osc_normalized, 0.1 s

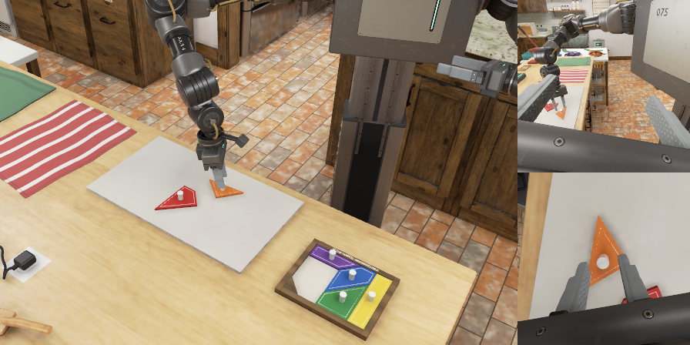R 415 -416 56, -2 17 -98, 99 11 0, 35. L 367 98 435, -41 -91 -7, -88 41 -25, 110. Camera 1509 -152 1006, -76 -11 -64, -17 98 3

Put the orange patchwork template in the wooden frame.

[0.000, 0.007, -0.029, 0.000, 0.000, 0.000, 0.36, 0.000, 0.000, 0.000, 0.000, 0.000, 0.000, -1.00]
